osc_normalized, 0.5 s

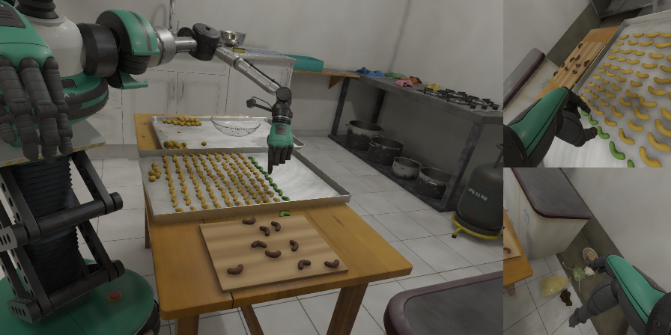R 488 -167 337, 0 0 -100, 100 0 0, 96, tips 15 -12 123, 21 106 124, 4 106 125, -13 107 122, -28 104 102. L 382 507 66, -1 2 -100, -62 79 2, 19, tips 15 -23 125, 16 -70 128, 6 -44 74, -10 -41 65, -22 -40 59. Base. Camera 903 -307 490, -54 74 -41, 76 63 13

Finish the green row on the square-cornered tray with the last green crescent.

[0.000, 0.000, 0.000, 0.000, 0.000, 0.000, -1.00, 0.000, 0.000, 0.000, 0.000, 0.000, 0.000, 0.000, 0.000, 0.000, 0.000, 0.000, 0.000, 0.000, 0.000, 0.000, 0.144, -0.111, 0.003, -0.002, -0.012, 0.580, 0.35, 0.000, -0.008, 0.003, 0.002, 0.002, -0.007, 0.000, 0.000, 0.000, 0.000, 0.004, 0.006, 0.005, 0.007, -0.002, 0.000, 0.000, 0.000]
